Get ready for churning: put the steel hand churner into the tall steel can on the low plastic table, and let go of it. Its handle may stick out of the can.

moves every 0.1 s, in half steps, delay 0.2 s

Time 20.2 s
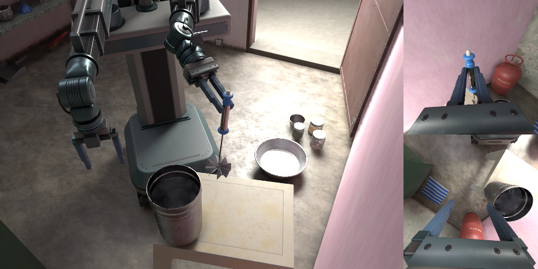C545 R426665392499600500598501518080e422602417 L507623398548533418415496448018e480602474

L389484478496526495500
L394488480497522497500
L414492485498516499500
L441494491499512498500
L472496496
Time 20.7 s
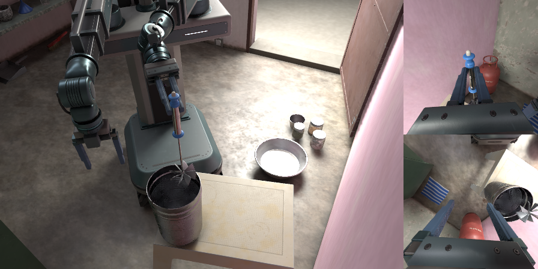C545 R426665392499600500598501518080e422602417 L477619392530526408405500468018e465602474

L490496501
hold
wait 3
L502496501
hold
L503496503
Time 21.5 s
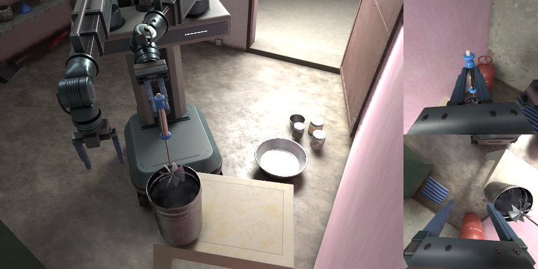C545 R426665392499600500598501518080e422602417 L471619391527526407404500472018e461602473

hold
hold
hold
R501498502 L499498502
R501504502e500508500 L499504502e500508500
R501514502e500518500 L501514502e500518500
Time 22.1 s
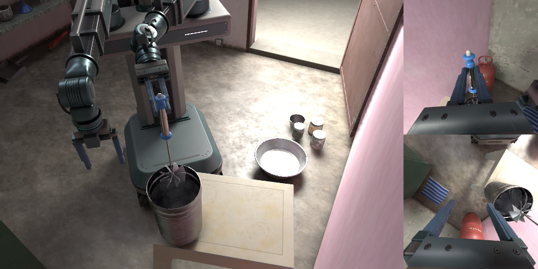C545 R426665392499600500598501518080e422602417 L472619391527526407404500472018e462602473

R501526502e500528500 L501524502e500528500
R501534502e500538500 L501534502e500538500
R499542502e500542500 L501540502e500542500
R499548502e500544500 L501548502e500544500
R501556502e499544498 L501554502e501544498
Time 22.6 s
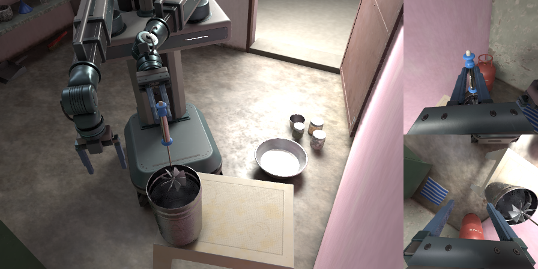C545 R426672392499600500598501518080e422608417 L472626391527526407404500472018e461608473

R501554502e499544498 L501552502e499544498
R501554502e499544498 L499546502e500544500
R501556502e499544498 L499546502e500544500
R501554502e499544498 L501546502e500544500
R501554502e499544498 L501546502e500544500
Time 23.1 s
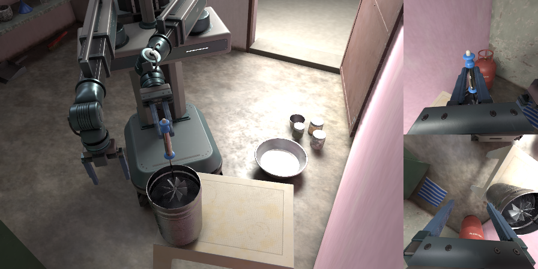C545 R426684392499600500598501518080e422620417 L472639391527528408404500472018e461620473

R501554502e499544498 L501544502e500544500
R500554500e499544498 L499546502e500544500
R500554500e499544498 L501546502e500544500
R499554502e500544500 L501546502e500544500
R499556502e500544500 L501548502e500544500
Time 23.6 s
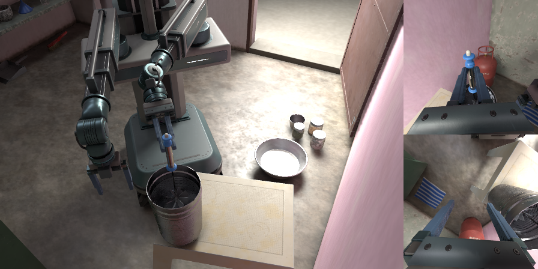C545 R426697392499600500598501518080e422633417 L472652391527528408404500472018e461633473

R501556502e500544500 L499548502e500544500
R501554502e499544498 L501546502e500544500
R501556502e500544500 L501546502e500544500
R500554500e499544498 L501544502e500544500
R500556500e499544498 L499546502e500544500
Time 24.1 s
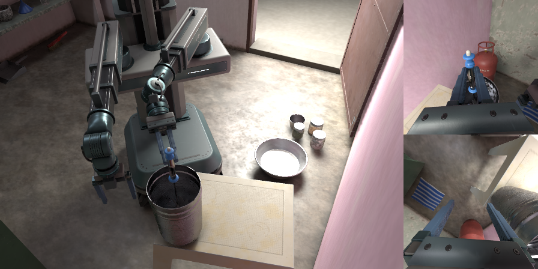C545 R426709392499600500598501518080e422645417 L472664391527528408404500472018e461645473

R501554502e500544500 L499546502e500544500
R501554502e500544500 L501544502e500544500
R501554502e500544500 L501546502e500544500
R501554502e500544500 L501546502e500544500
R501548502e500544500 L501540502e501544502
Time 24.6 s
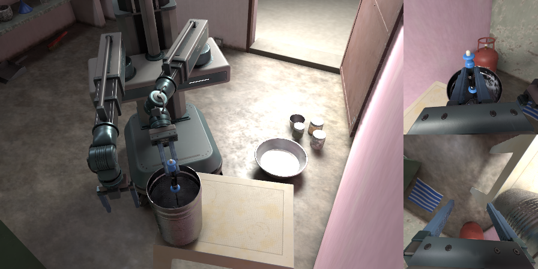C545 R426722392499600500598501518080e422658417 L472677391527528408404500472018e461658473

R500538500e499540498 L501528502e501540502
R500524500e499528498 L501518502e501528502
R499510502e500512500 L501508502e500512500
hold
hold
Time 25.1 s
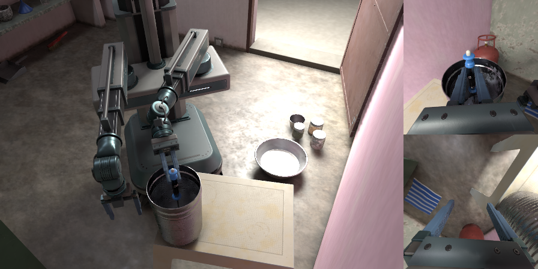C545 R426732392499600500598501518080e422669417 L472686391527526407404500472018e462669473

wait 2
L500498500
L501500498501500502500
L501502498502500501500
L501502498502500501523
hold
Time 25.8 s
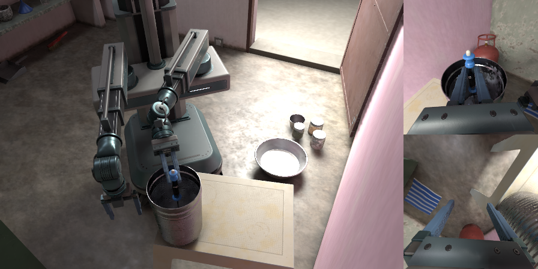C545 R426732392499600500598501518080e422669417 L472686391527527407404500472018e462669473

L500498500
hold
hold
hold
L501494502499500498516
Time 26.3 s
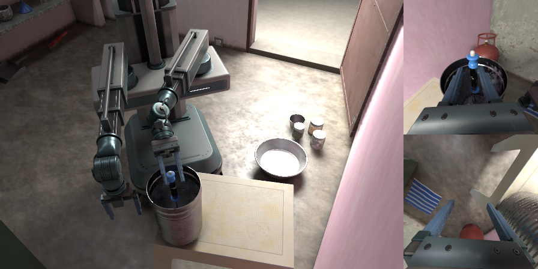C545 R426732392499600500598501518080e422669417 L472687390527528408404500472041e462669472

L502484499493500498500
L501468498486500496500
L500448500477500492500
L497430505470500490524
L497420511465500490500
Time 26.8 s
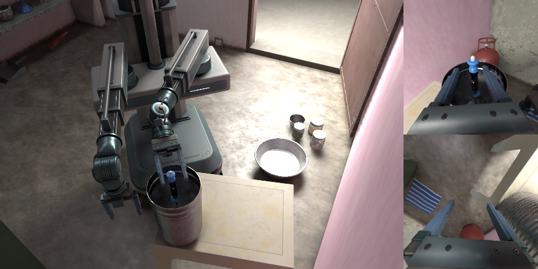C545 R426732392499600500598501518080e422669417 L472682390527521406404500472057e462669472

L496418520464500490500
L494416527464500490500
L492418534465500490500
L493434531472500492500
L494454523480500496500
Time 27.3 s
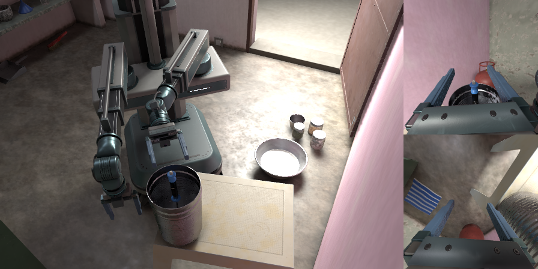C545 R426732392499600500598501518080e422669417 L471662394528489405404500472080e461669477

L498474513489500497500
hold
L501494502
hold
hold
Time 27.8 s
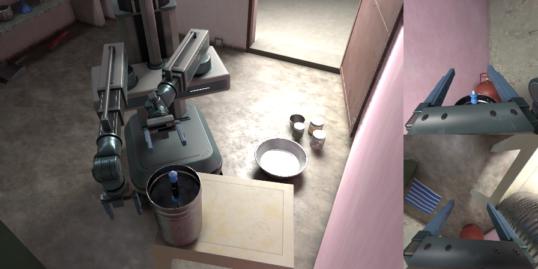C545 R426732392499600500598501518080e422669417 L470655398527477407404500472080e460669480

hold
hold
hold
hold
hold
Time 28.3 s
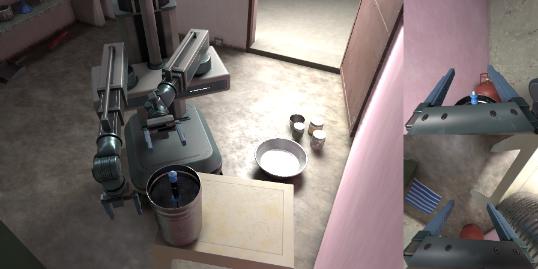C545 R426732392499600500598501518080e422669417 L470655398527476407404500472080e460669480

hold
hold
hold
hold
hold
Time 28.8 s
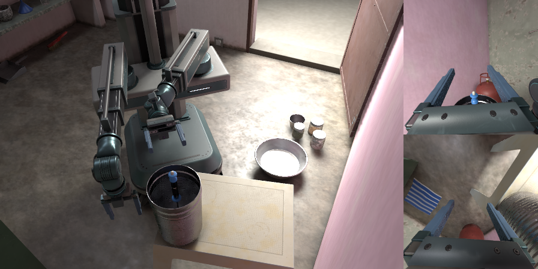C545 R426732392499600500598501518080e422669417 L470655398527476407404500472080e460669480

done
